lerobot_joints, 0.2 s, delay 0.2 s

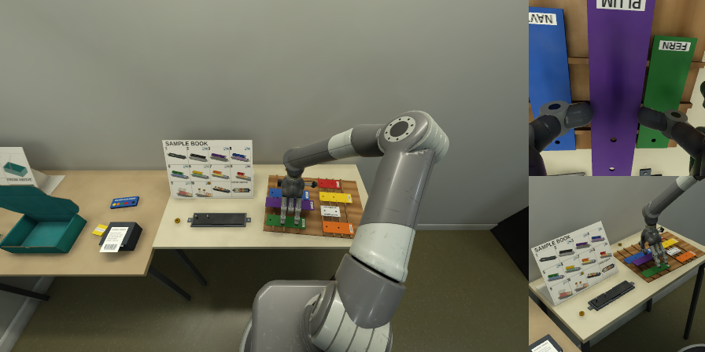R joints 32 57 46 107 139 -54 65, 560 39 63, -7 0 -100, -99 9 7, 46, tips 0 -37 160, 30 100 174, 0 32 160, -30 107 171. Torso joints 884. Base. Camera 18 156 900, 65 0 -76, 1 -100 0
{"j1.pos": 31.7, "j2.pos": 56.9, "j3.pos": 45.7, "j4.pos": 107.1, "j5.pos": 138.9, "j6.pos": -54.2, "j7.pos": 65.1, "grip.pos": 30, "thumb_x.pos": 0.0, "thumb_y.pos": -37.3, "thumb_z.pos": 160.4, "index_x.pos": 30.3, "index_y.pos": 100.1, "index_z.pos": 174.3, "middle_x.pos": 0.0, "middle_y.pos": 31.9, "middle_z.pos": 160.1, "ring_x.pos": -30.3, "ring_y.pos": 106.6, "ring_z.pos": 170.9, "t1.pos": 884.4, "forward.pos": 0.0, "left.pos": 0.0, "turn_left.pos": 0.0}

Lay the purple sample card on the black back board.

{"j1.pos": 22.2, "j2.pos": 55.4, "j3.pos": 45.9, "j4.pos": 107.7, "j5.pos": 140.7, "j6.pos": -53.6, "j7.pos": 72.2, "grip.pos": 20, "thumb_x.pos": 0.0, "thumb_y.pos": -31.5, "thumb_z.pos": 157.9, "index_x.pos": 30.3, "index_y.pos": 96.3, "index_z.pos": 176.1, "middle_x.pos": 0.0, "middle_y.pos": 23.4, "middle_z.pos": 157.3, "ring_x.pos": -30.3, "ring_y.pos": 99.8, "ring_z.pos": 174.4, "t1.pos": 884.5, "forward.pos": 0.1, "left.pos": 0.0, "turn_left.pos": 0.0}
